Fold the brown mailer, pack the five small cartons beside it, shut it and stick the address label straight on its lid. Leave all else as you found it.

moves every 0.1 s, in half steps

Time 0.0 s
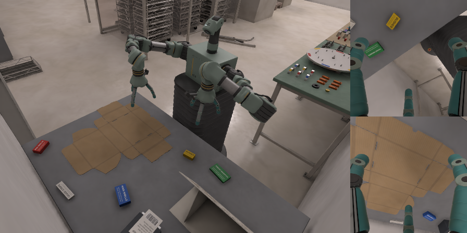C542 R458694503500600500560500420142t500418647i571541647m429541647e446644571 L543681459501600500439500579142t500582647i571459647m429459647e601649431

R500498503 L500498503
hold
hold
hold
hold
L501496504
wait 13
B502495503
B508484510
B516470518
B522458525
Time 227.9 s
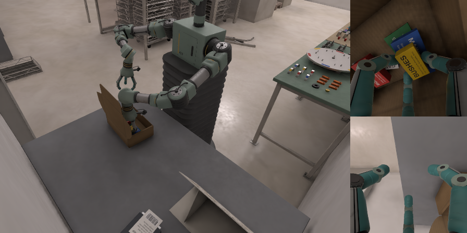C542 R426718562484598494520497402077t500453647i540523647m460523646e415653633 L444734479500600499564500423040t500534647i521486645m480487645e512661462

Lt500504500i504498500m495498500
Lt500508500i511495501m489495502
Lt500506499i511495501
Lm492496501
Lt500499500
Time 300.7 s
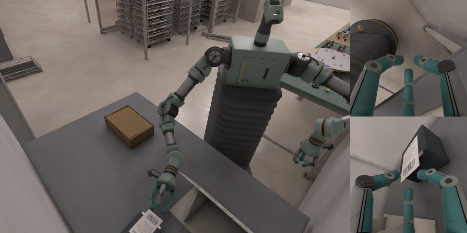C542 R491728356470517406505598517036t500474646i523513647m478513647e499695479 L666717414500600500549500413021t500519646i516491647m484491646e729647442

R488508462
R490502464
R494498474
hold
hold
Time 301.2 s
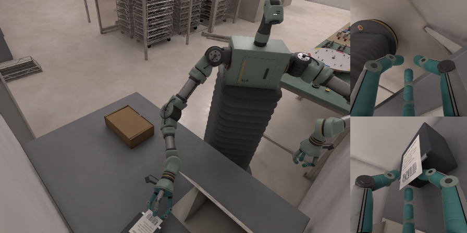C542 R490729350471517406505598517036t500474646i523513647m478513647e503694472 L666718414500600500549500413021t500519646i516491647m484491646e729647442

Rt500504500i496498500m504498500
Ri495497500
Rt500505500i495497500m504497500
Rt500505500i495497500m504497500
Rt500504500i495497500m504497500
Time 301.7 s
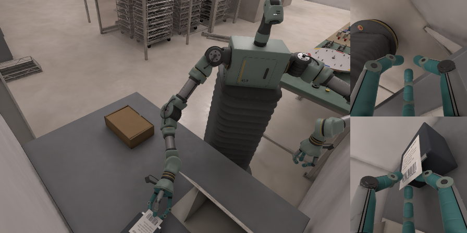C542 R490729350471518406505598517024t500480646i517510647m483510647e503694472 L666717414500600500549500413021t500519646i516491647m484491646e729647442

Rt500504500i495497500m505498500
Rt500504500i495497500m505498500
Rt500504500i495497500m505498500
Rt500504500i495497499m505497499
Rt500505500i495497499m505497499
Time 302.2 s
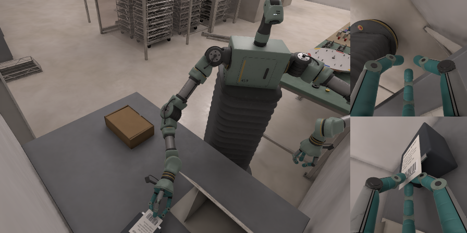C542 R490729350471517406505598517009t500486646i510506647m490506646e503694472 L666717414500600500549500413021t500519646i516491647m484491646e729647442

Rt500505500i495497500m504497500
Rt500505500i496498500m503498500
Rt500503500i496498500m504498500
Rt500499500m504497500
Rt500511494i485491490m514492491
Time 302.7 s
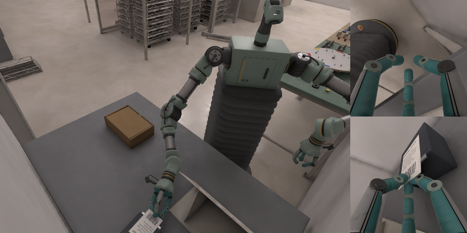C542 R490729350471517406505598517001t500489647i506504648m493504648e503694472 L666717414500600500549500413021t500519646i516491647m484491646e729647442

Rt500523485i472483475m527484476
Rt500531477i464479461m535480463
Rm534481465
Ri465480463
Rt500529479
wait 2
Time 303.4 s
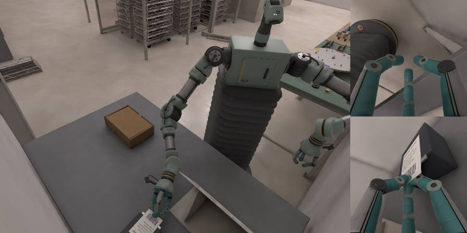C542 R489729350471517406505598517000t500492645i504502646m495502645e503694472 L666717414500600500549500413021t500519646i516491647m484491646e729647442

R502474516
R502452528
R500436544
R497430550
R491430550
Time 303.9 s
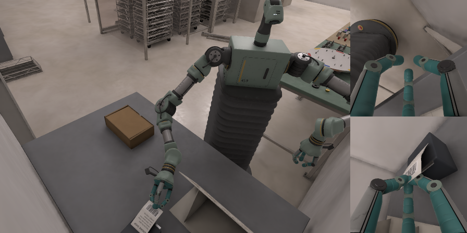C542 R489719356471517406505598517000t500493645i504503646m495502645e495691478 L666717414500600500549500413021t500519646i516491647m484491646e729646442

R486432546
R482434544
R482436542
R486452532
hold
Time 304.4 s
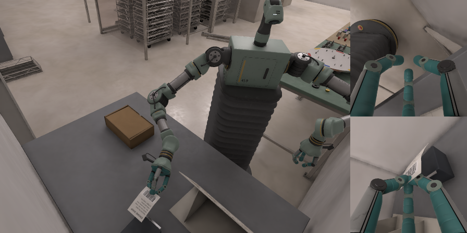C542 R486707364471518406505598517000t500493645i504503646m495502645e485683486 L666717414500600500549500413021t500519646i516491647m484491646e729647442

hold
hold
hold
B498498495
B493490481
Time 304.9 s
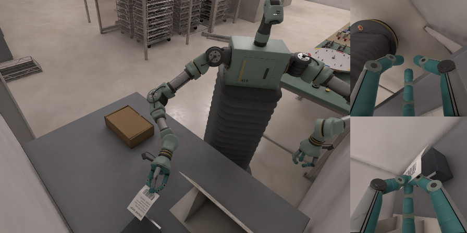C542 R484707365470518406505598517000t500493645i504503646m495502645e484683487 L665718413500600500548500412021t500519646i516491647m484491646e729647441

B486481463
B479473448
B476470440
B477471442
B481476452
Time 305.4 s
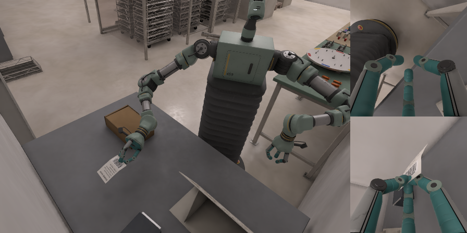C542 R448707401455517412508598515000t500493645i504503646m495502645e469682521 L634717418500600500533499405021t500519646i516491647m484491646e703646433

B488485470
B496493486
B499494489
B498487479
B496478464
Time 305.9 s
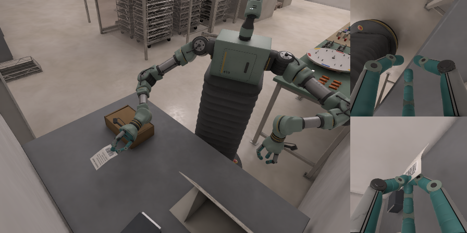C542 R434707418447518417509598515000t500493645i504503646m495502645e464683535 L621719418499600501524501403021t500519646i516491647m484491646e690647431

B494470452
B492463441
B490457432
B490453425
B489451421
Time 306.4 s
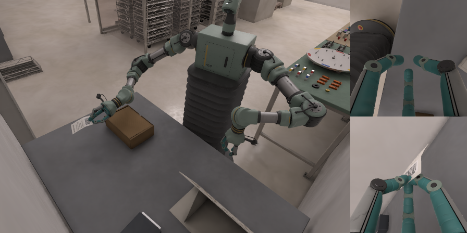C542 R393707472430518431513598512000t500493645i504503646m495502645e451683575 L575717430500600500501500400021t500519646i516491647m484491646e650646424

B488450419
B488450418
B488451420
B489453424
B490457431
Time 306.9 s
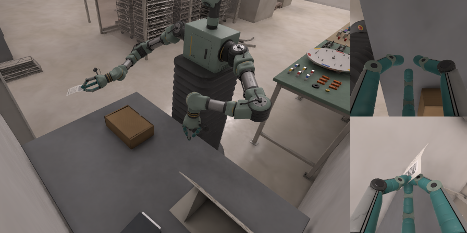C542 R363707546413518453516598508000t500493645i504503646m495502645e448682629 L526717455500600500473500404021t500519646i516491647m484491646e596646428

B492463440
B493470451
B495477463
B497485475
B499493488
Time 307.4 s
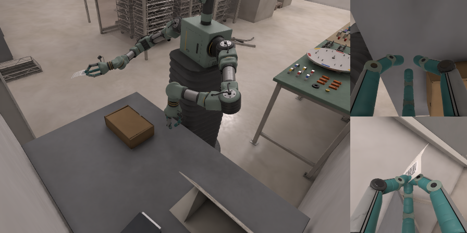C542 R356707585408517466516598506000t500493645i504503646m495502645e453683659 L505717472500600500460500408021t500519646i516491647m484491646e567647438

hold
hold
hold
R502496504
hold
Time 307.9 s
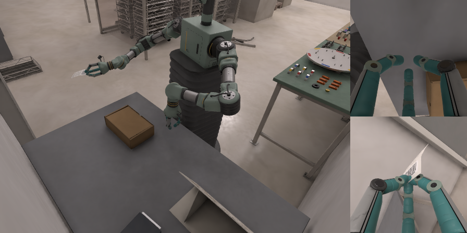C542 R356707585408518466516598506000t500493645i504503646m495502645e453683660 L505718472500600500460500408021t500519646i516491647m484491646e565647438

hold
hold
hold
R535498469500492500500 L462490494500498500500
R568500439501484498500 L423482490502494501500
